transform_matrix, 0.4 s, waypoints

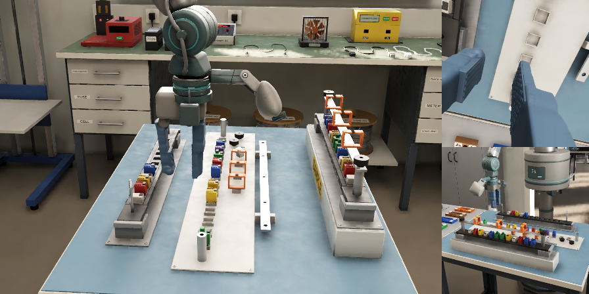R 630 -10 125, 0 0 -100, 98 18 0, 33. Base. Camera 874 -800 504, -22 90 -38, 97 24 1
matrix: -0.179 0.984 -0.005 0.630 0.984 0.179 0.004 -0.010 0.004 -0.004 -1.000 0.125; gripper: 0.033
base: 0.000 0.000 0.000

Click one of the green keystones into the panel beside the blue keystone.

matrix: -0.182 0.983 0.003 0.677 0.983 0.182 -0.005 -0.060 -0.005 0.002 -1.000 0.078
